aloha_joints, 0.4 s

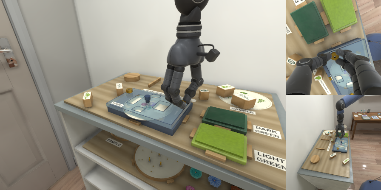R joints 93 58 -114 103 -69 -4 -23, 700 -437 71, 0 0 -100, -93 38 0, 10, tips 0 -16 175, 15 16 177, -15 17 177. Torso joints 804. Camera 321 -587 276, 70 57 -43, 61 -79 -5
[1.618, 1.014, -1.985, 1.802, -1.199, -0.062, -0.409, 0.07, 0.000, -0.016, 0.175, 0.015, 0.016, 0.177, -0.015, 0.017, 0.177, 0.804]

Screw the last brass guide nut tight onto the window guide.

[1.586, 1.021, -1.934, 1.803, -1.230, -0.077, 0.236, 0.00, 0.000, 0.008, 0.163, 0.015, -0.002, 0.169, -0.015, -0.003, 0.169, 0.802]
